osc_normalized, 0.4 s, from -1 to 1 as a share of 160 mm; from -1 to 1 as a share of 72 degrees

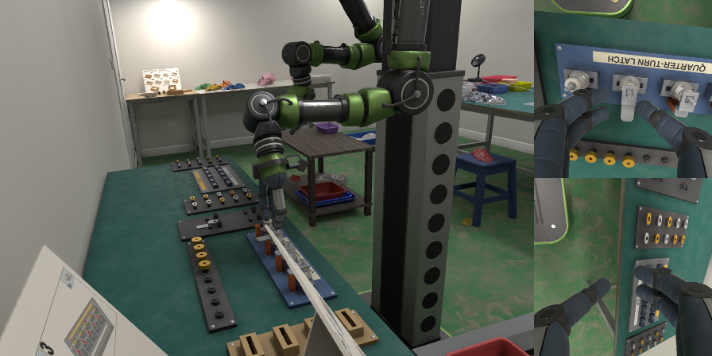R 224 -198 189, 47 7 -88, 87 12 48, 26, tips 0 -22 145, 12 21 147, -12 21 147. L 439 232 83, 0 -6 -100, 3 100 -6, 28, tips 0 23 145, 12 -22 147, -12 -22 147. Base. Camera 706 1006 450, -30 -90 -31, -94 33 -6

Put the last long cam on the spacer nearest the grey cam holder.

[0.000, 0.000, 0.000, 0.000, 0.000, 0.000, 0.60, 0.000, 0.000, 0.000, 0.000, 0.000, 0.000, 0.000, 0.000, 0.000, 0.120, -0.470, 0.111, 0.014, -0.009, -0.377, 0.56, 0.000, 0.000, 0.000, 0.000, 0.000, 0.000, 0.000, 0.000, 0.000, 0.000, 0.000, 0.000]
